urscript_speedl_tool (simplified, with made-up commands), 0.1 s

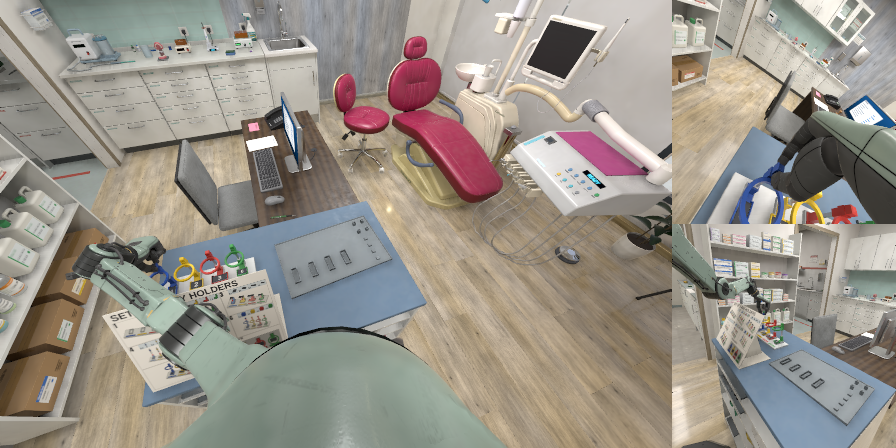R -630 729 422, -3 100 3, -23 -4 97, 4, tips 20 40 149, 22 72 150, 8 54 76, -14 52 68. Base. Camera 894, 0 77 64, 100 0 0

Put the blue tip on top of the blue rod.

speedl(in_tool([0.005, 0.010, -0.058, 0.00, -0.01, 0.26]), a=5)
rq_move(234)
set_thumb([0.001, -0.032, 0.000])
set_index([-0.011, 0.034, 0.001])
set_middle([0.000, 0.000, 0.018])
set_ring([0.000, -0.010, 0.021])
set_base([0.000, 0.000, 0.00])
